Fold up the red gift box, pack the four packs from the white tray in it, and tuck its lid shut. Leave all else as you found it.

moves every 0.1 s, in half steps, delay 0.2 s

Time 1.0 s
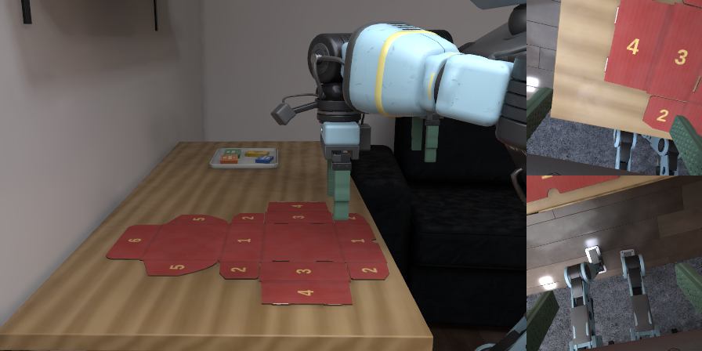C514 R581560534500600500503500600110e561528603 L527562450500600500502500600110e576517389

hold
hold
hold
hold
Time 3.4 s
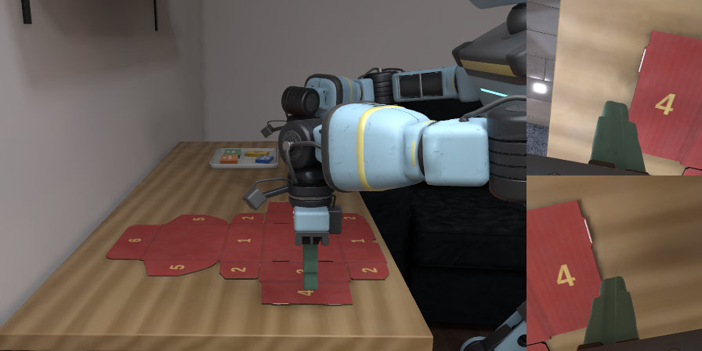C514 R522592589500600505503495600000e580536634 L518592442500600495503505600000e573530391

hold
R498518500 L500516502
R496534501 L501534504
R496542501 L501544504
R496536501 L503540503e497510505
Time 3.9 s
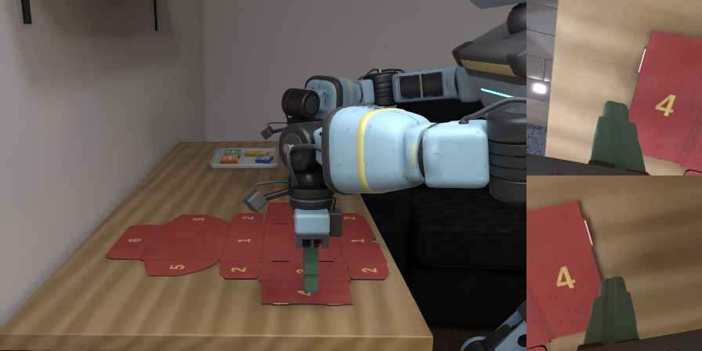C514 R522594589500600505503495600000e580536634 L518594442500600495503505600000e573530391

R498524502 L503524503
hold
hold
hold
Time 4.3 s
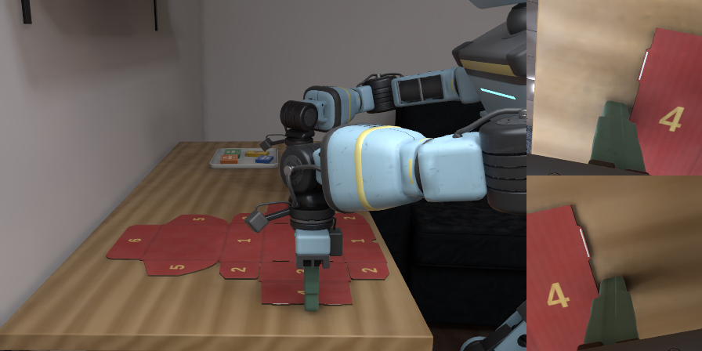C514 R521601589500600505503495600000e580539633 L518601443500600495503505600000e572533392

R500506500 L500506500
R500512500 L500510500
L500508500
hold
hold
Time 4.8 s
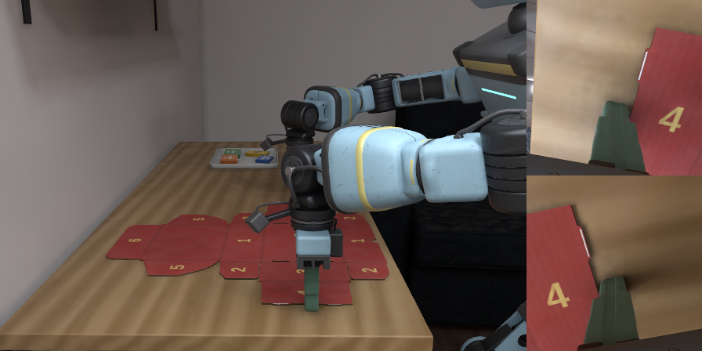C514 R521601589500600505503495600000e580539633 L518601443499600495503505600000e572533392

R500506492 L500504508
R499498486 L499498516
R498484482 L500484518
R499466488 L500466510
R500450482 L501450516
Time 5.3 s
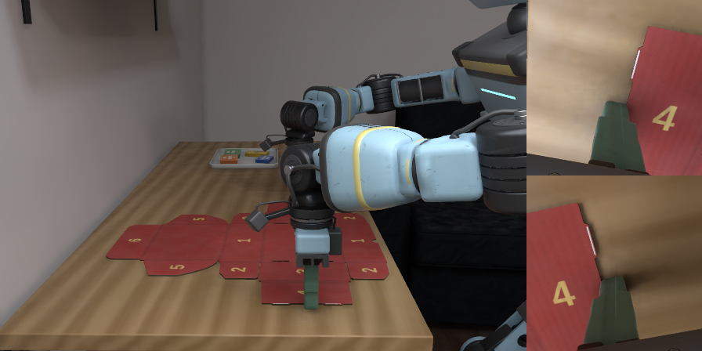C514 R521600588501600506503494600000e580540633 L518601445500600494503506600000e572533393

R500446473 L502446526
R498448464 L500448537
R499454455e480478484 L501454543
R499462449 L501462551e480480523
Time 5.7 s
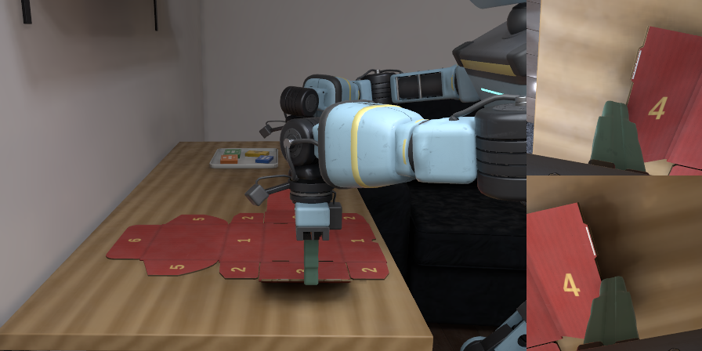C514 R521590585500600506503494600000e578536632 L519591447500600494502506600000e571530393

R493468448 L497468552
R469468462 L472470539
R440468476 L440470525
R416478479500500502500 L415478524
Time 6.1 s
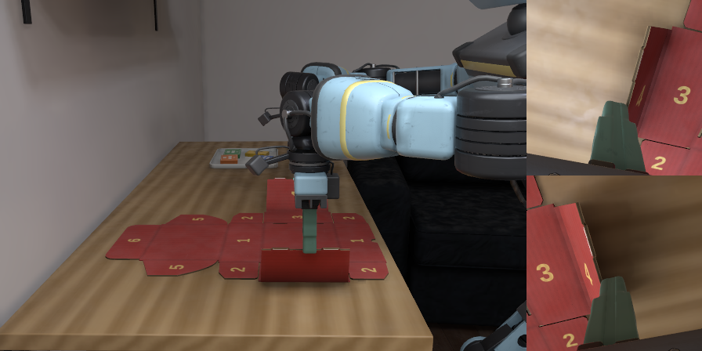C514 R518581575501600505503495600000e571532625 L517581458500600494503506600000e565525400

R405494475 L408492530
R408516473 L411518531e462504582
R421540476 L424542527e469514576
R452570486 L452572516e484532550
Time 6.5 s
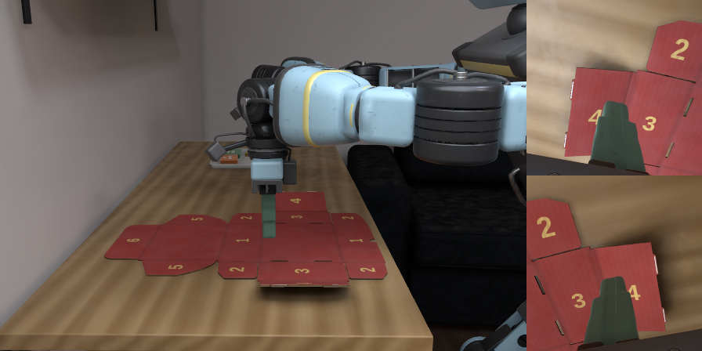C514 R502579571501600505503495600000e564531615 L500579463501600495503505600000e558525411

R483588496 L483588506e495542524
R498560498 L498560498
R500522500 L500522498
L500502500
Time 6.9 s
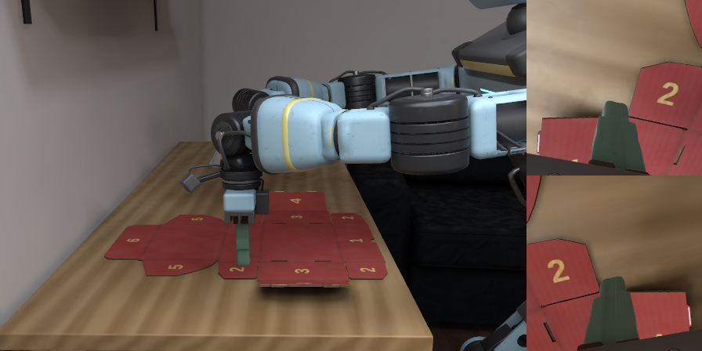C514 R493593568501600505503495600000e559536603 L492594466501600495503505600000e554530423

hold
hold
hold
R496514499 L497514503
R491526496500498500500 L493526504
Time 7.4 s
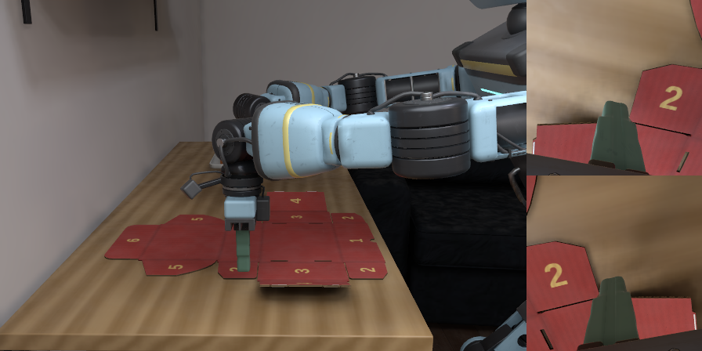C514 R493594568500600505503495600000e560537603 L492595466500600495503505600000e554532423

R489534494 L491534506
R490530494 L493530506
R496518491 L497518513
R499504486 L498502521
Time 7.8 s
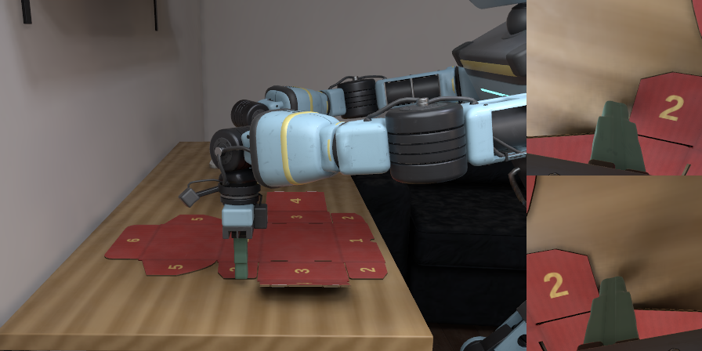C514 R492599567500600505502495600000e559539600 L490599466500600495503505600000e554534426

R499502488 L500498518
L500492510
L500480510
L499470513
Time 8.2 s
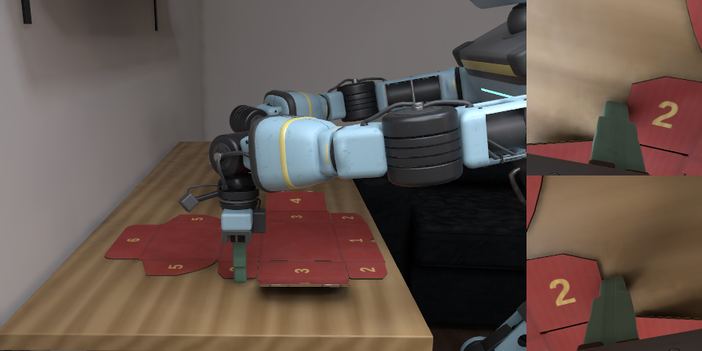C514 R491601566500600506502494600000e558540598 L490601468500600494502506600000e553535428

L499462516
L501460522
L502462528508500500500
L502464536515500501500
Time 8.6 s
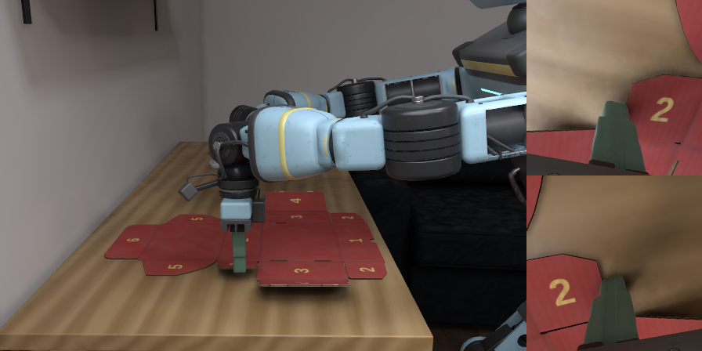C514 R491601566500600506503494600000e558540598 L490595469500600494502506600000e553533429

L501472545518500500500e498488502
L502482555520502500500
L502494567524502499500
L501500569526500498500
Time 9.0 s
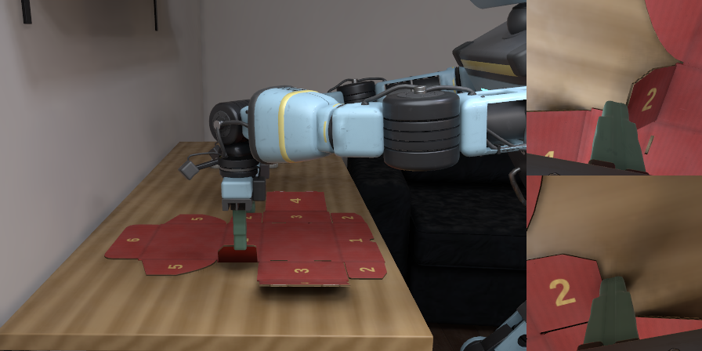C514 R491601566500600506503494600000e558540598 L490587475500600501502499600000e552530429

L502510567524500499500
L501522563522500499500
L501536553520500500500
L501544543518500500500
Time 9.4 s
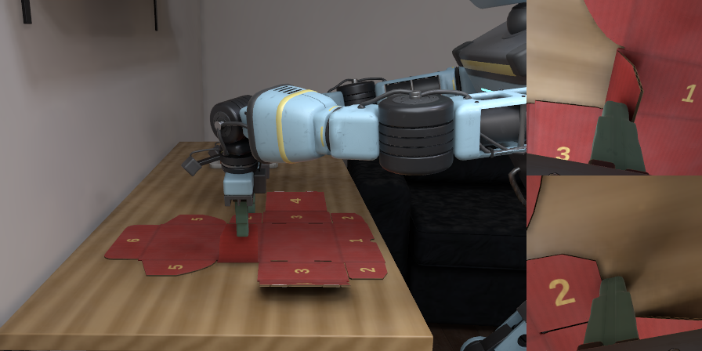C514 R491601566500600506502494600000e558540598 L491587489501598519502481598000e552533433

L500548531
L500544518504500501500e499518515
R499502494 L500528510
R500500490
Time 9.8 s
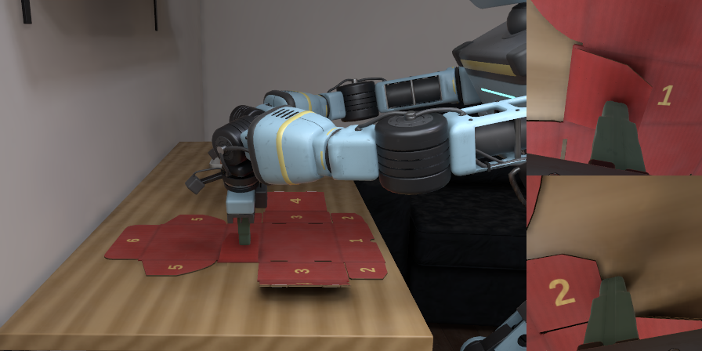C514 R491601565500600506502494600000e558540598 L491596499501595530502470595000e552540436

R499496488
R499490488e498488498
R499480488
R499470486
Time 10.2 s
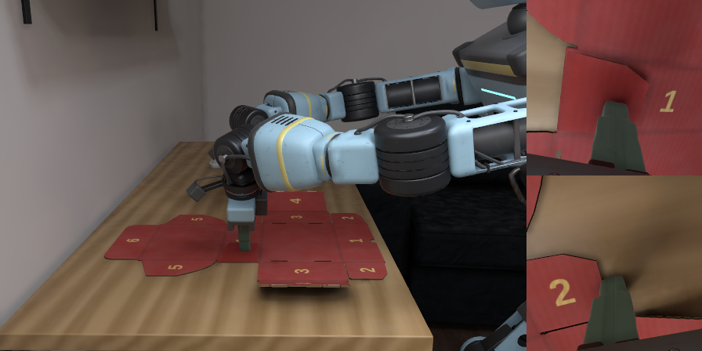C514 R491601565500600507503493600000e558540598 L491599500500595531503469595000e552540437

R498464482
R499462478
R498462472492498500500
R499464467485498499500
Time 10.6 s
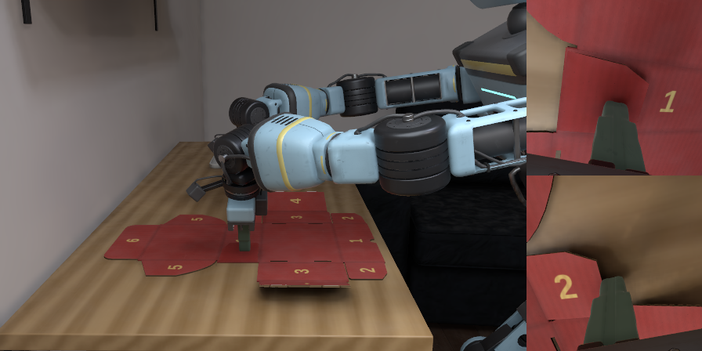C514 R491594564500600507503493600000e557536597 L491599500500595531503469595000e552540437

R499472457482500500500
R499480449478500501500
R498494433473500500500
R499502429473500500500
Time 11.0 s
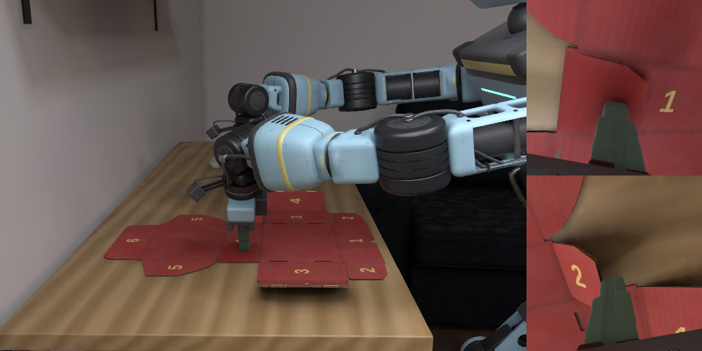C514 R491587559500600499502501600000e557534597 L491599500500595531502469595000e552540437

R499512431476500501500e497514484
R499522439478500501500
R499534447480500500500
R499544455482500500500
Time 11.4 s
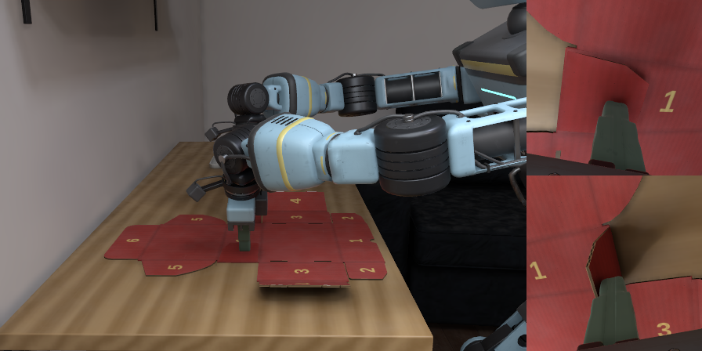C514 R491588543499598479502521598000e556538593 L491599500500595531503469595000e552540437

R500548469
R500546482
R498528492
hold
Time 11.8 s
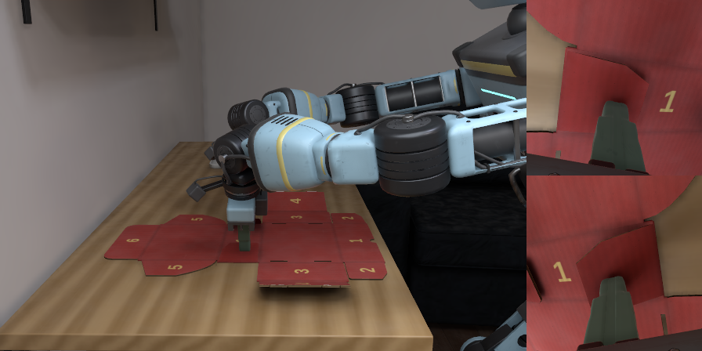C514 R491596534499595469502531595000e557544589 L491599500500595531503469595000e552540437

hold
R498498500 L500500502
R499454504 L500456498
R502406510 L505408493500500498500
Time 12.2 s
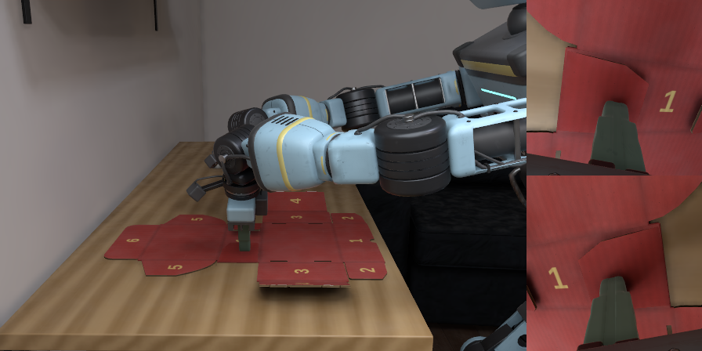C514 R491598534499595470502530595000e557544589 L491598500500595531503469595000e552540437

R521390520504500501500e498446539 L520390479494500499500
R544412533512500499500e505452552 L543412464488500501500
R572448550520500498500e517470570 L571448448482500500500
R595480561524500499500e528488584 L593480437475500499500e523470417
